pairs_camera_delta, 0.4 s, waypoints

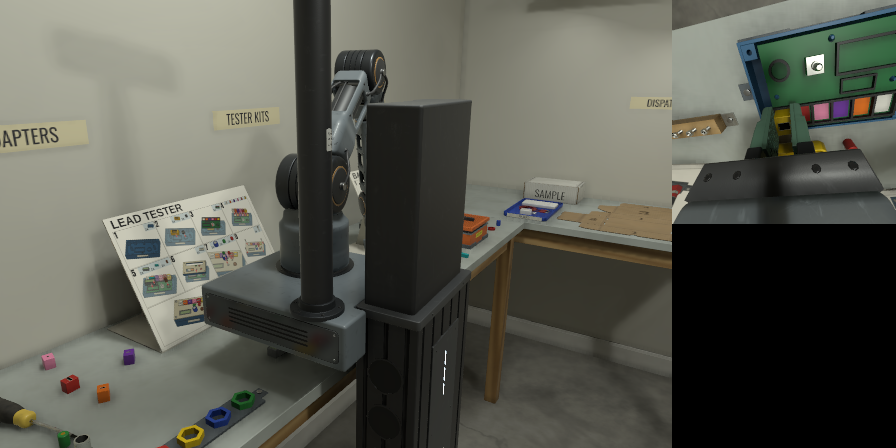R 135 128 1319, 18 97 16, -58 24 -78, 18. Base. Camera 540, -1 -96 -28

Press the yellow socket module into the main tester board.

position x=+0 y=+1 z=+0 rotation rx=+0.4 ry=+0.0 rz=+0.1 grip=+15 | base forward=+0 left=+0 turn_left=+0.0
